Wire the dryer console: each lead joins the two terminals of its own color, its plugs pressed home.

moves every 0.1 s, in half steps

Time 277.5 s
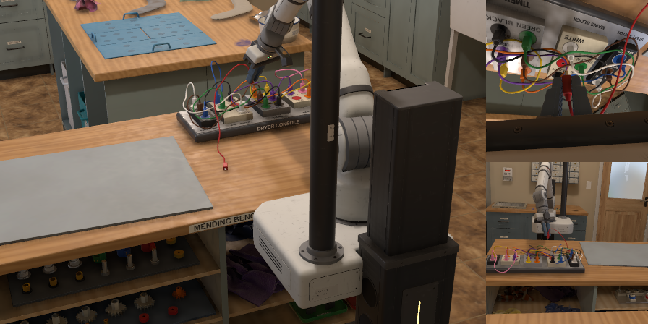C527 R498704784464585538428500431011e539609683

R447504512510508510500
R471502505506504506500
R489500501
hold
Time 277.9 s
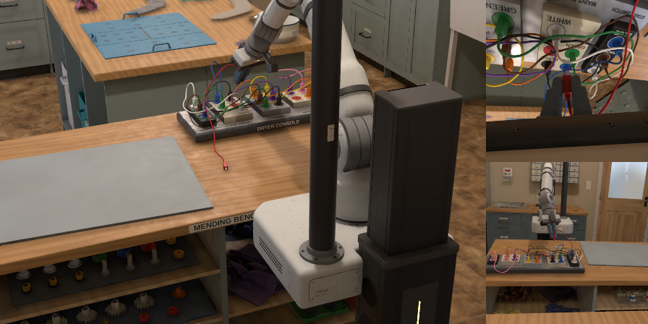C527 R490705785462582543425500434011e536610683

hold
hold
R499504510
R500512525
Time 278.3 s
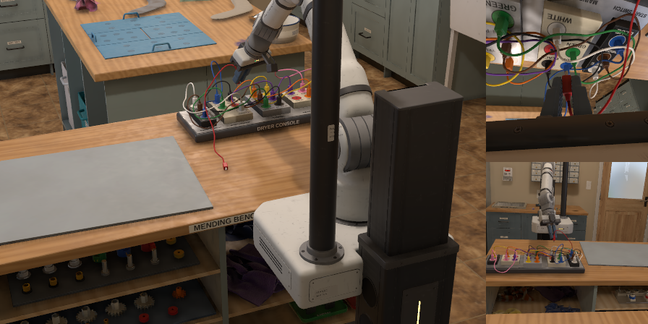C527 R490706787462582543425500434011e536611684

R500522544
R499528556
R500532553
R500534541
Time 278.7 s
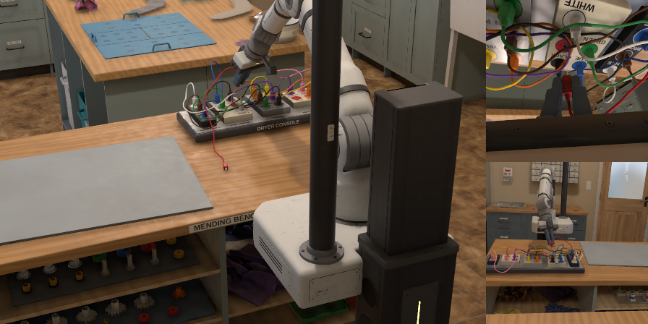C527 R490712798462582542425500434011e535621692

R499536523
R499538507
R500540500
R500538500
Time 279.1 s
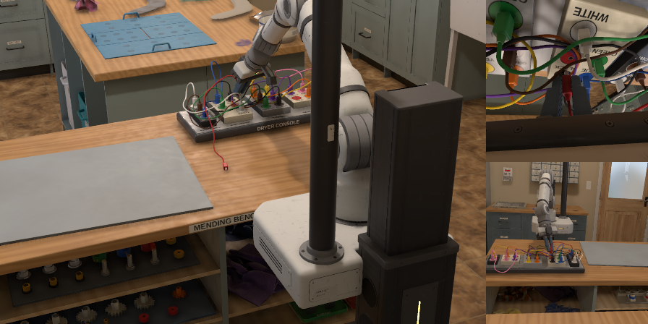C527 R490721800462582543425500434011e534627696

R500530500
R500518500
R501508497
hold
